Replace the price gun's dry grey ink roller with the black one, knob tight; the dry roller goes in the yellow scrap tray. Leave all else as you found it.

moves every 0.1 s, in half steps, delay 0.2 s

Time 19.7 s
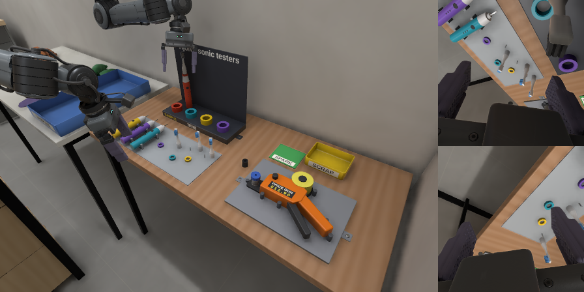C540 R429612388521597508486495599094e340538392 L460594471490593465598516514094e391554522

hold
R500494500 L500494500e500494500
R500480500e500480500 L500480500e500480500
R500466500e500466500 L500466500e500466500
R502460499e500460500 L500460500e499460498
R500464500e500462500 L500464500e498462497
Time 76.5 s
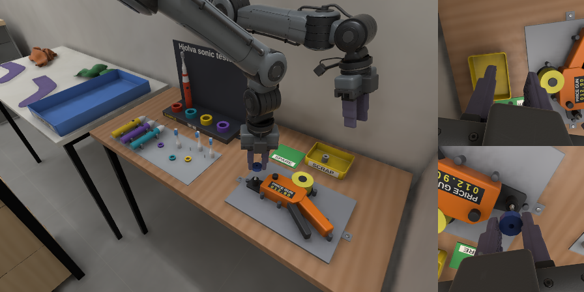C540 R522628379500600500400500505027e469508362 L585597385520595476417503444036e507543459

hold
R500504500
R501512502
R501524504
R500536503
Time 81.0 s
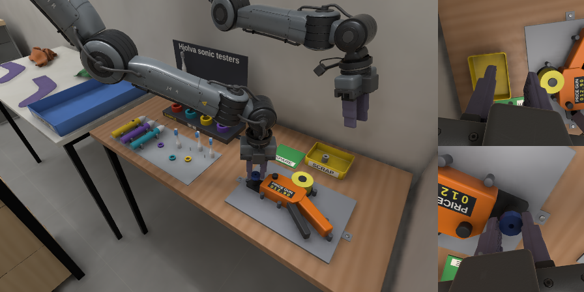C540 R522638380500600500401500514027e439548388 L585597385520595476417503444036e507543459

R500500500
hold
hold
hold
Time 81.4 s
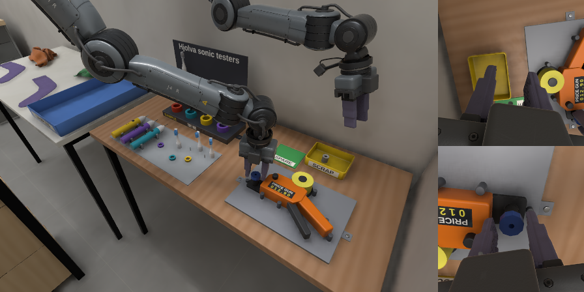C540 R522638380500600500407500537037e439548388 L585597384520595476417503444036e507543459

R500500500500474500500
R500500500500444500500
R500500497500420500500
R502500499500402500500
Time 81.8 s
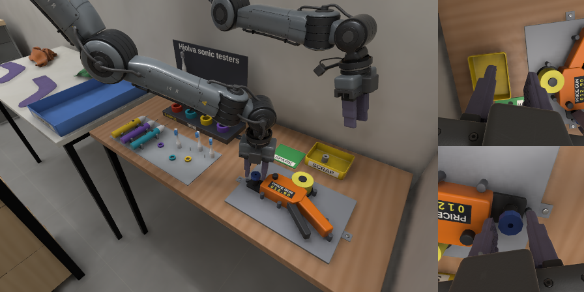C540 R522638381500600500403500523037e439548388 L585597385520595476417503444036e507543459

R500500500500392500500e517484462
R500500500500392500500
R499498498501392502500
R500500500501392502500
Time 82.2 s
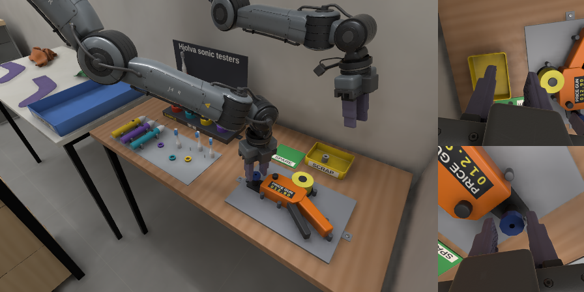C540 R522638380500600499413500450037e441546381 L585597385520595476417503444036e507543459

R500500500503392500500
R500500500503392500500
R499498498500392500500
R500498500500392500500
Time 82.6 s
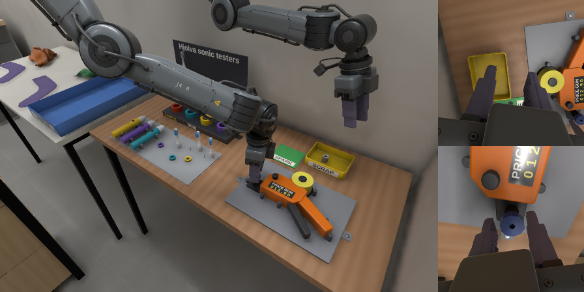C540 R522638380500600500469500405037e446541375 L585597385520595476417503444036e507543459

R500500500500392500500
R502500499500392500500
R500500500500392500500
R500500500500392500500
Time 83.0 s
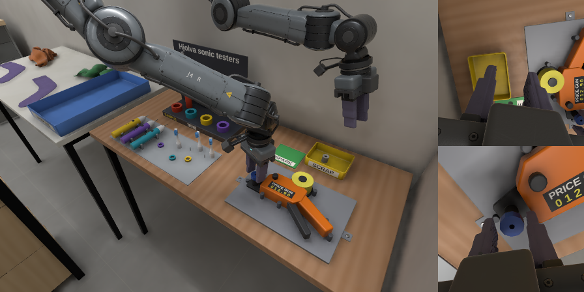C540 R522638380500600500558500419037e452535371 L585597384520595476417503444036e507543459

R500500500500392500500
R500498500500392500500
R500498500498392501500
R500500500498392501500
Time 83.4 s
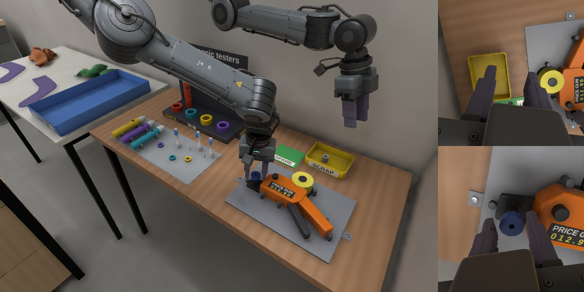C540 R522638380500600500598500478037e457530371 L585597384520595476417503444036e507543459

R501500502500392500500
R500500500500392500500
R500500500500392500500
R502500499500392500500
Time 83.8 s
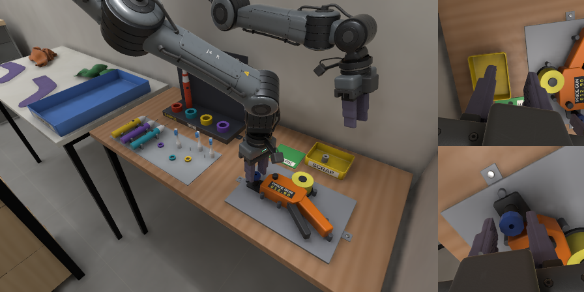C540 R521638380500600500576500565037e461526371 L585597384520595476417503444036e507543459

R500500500501392502500
R500500500500392500500
R500498500500390500500
R499500498500390500500
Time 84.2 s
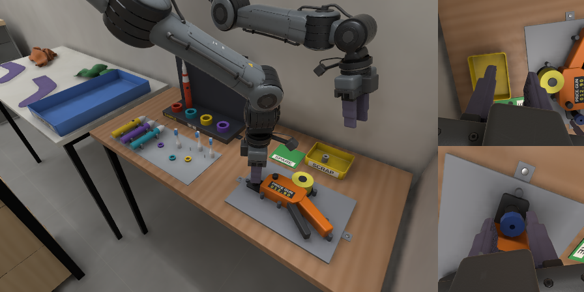C540 R522638380500600500503500600037e464523372 L585597384520595476417503444036e507543459

R503500500500392500500
R500500500500396500500
R500498500500412500500
R500500500500436500500
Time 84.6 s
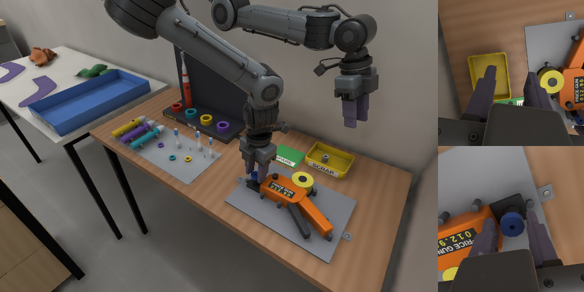C540 R522638380500600500428500570037e466520372 L585597385520595476417503444036e507543459

R500500500500466500500
R498500501500488500500
hold
R502500499500502500484
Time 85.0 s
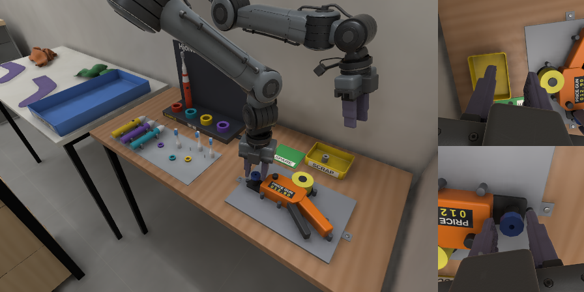C540 R521638380500600500407500536037e468517371 L585597385520595476417503444036e507543459

R502500499
hold
hold
hold
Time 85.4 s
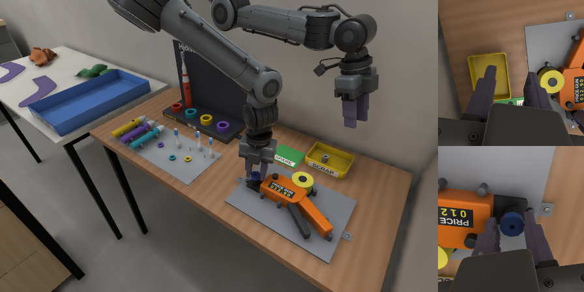C540 R522638380500600500407500536028e468517371 L585597385520595476417503444036e507543459

hold
R500500500500500500493
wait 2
R500500500500524500500
R500500500500554500500
R500500500500580500500
R500500500500600500500
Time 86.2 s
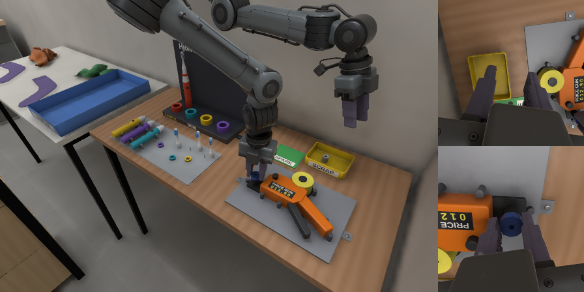C540 R522638380500600500412500548027e468517371 L585597385520595476417503444036e507543459

R500500500500608500500
R500500500500608500500
R500500500500608500500
R500500500500608500500
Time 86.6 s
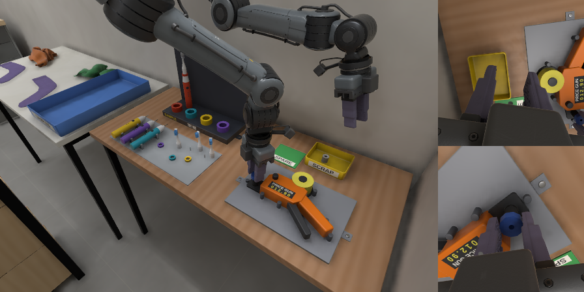C540 R521638380500600500459500591027e465521372 L585597384520595476417503444036e507543459

R500500500500608500500
R500500500500608500500
R500500500500608500500
R500500500500608500500
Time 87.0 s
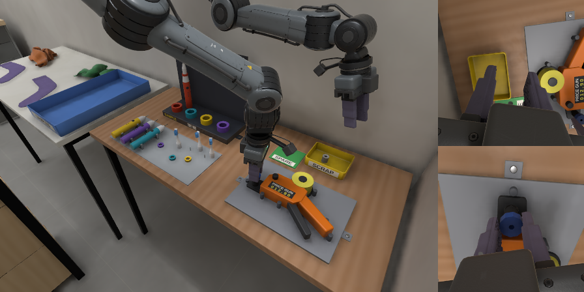C540 R521638380500600500549500587027e463524372 L585597385520595476417503444036e507543459

R500500500500608500500
R500500500500608500500
R500500500500610500500
R500502500500610500500
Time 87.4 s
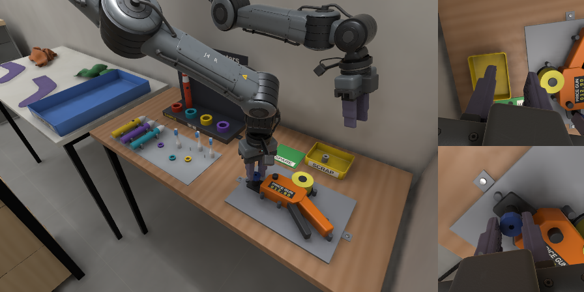C540 R521638380500600500595500533027e460528371 L585597385520595476417503444036e507543459

R500502500500608500500
R499500498500608500500
R499500498500608500500
R500502500500608500500
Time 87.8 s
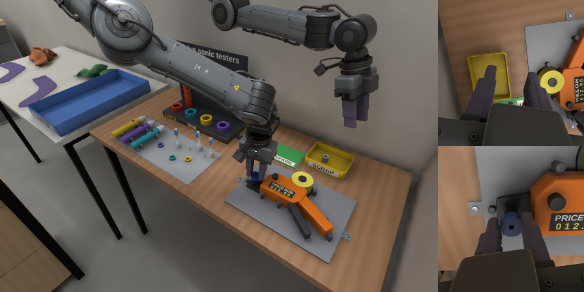C540 R522638380500600500582500443027e456532371 L585597385520595476417503444036e507543459

R500502500500608500500
R498502501500608500500
R498502501500608500500
R500502500500608500500
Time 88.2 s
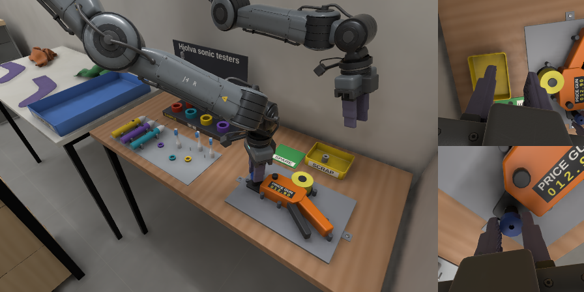C540 R522638380500600500513500401027e450537373 L585597384520595476417503444036e507543459

R500502500500608500500
R501500502500608500500
R500500503500608500500
R500502503500608500500
